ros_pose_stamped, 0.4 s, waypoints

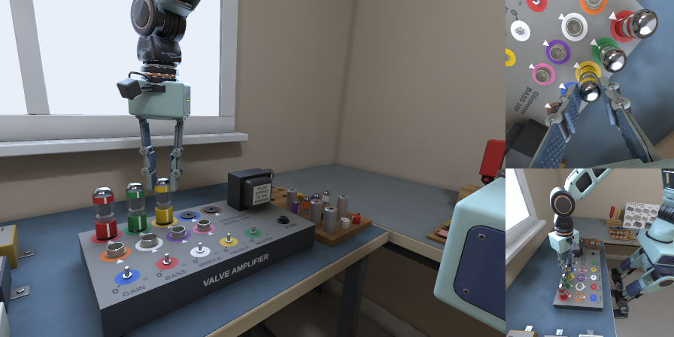R 540 220 146, 3 1 -100, 60 80 2, 30. Base. Camera 51 382 297, 76 -60 -24, -61 -79 5
pose: {position: {x: 0.5399, y: 0.2200, z: 0.1461}, orientation: {x: 0.314, y: 0.949, z: 0.007, w: 0.011}}
gripper: {position: 0.0299}
base: {forward: 0.0000, left: 0.0000, turn_left: 0.000}

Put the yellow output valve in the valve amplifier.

pose: {position: {x: 0.5396, y: 0.2200, z: 0.1306}, orientation: {x: 0.314, y: 0.949, z: 0.007, w: 0.011}}
gripper: {position: 0.0185}
base: {forward: 0.0001, left: -0.0001, turn_left: 0.000}
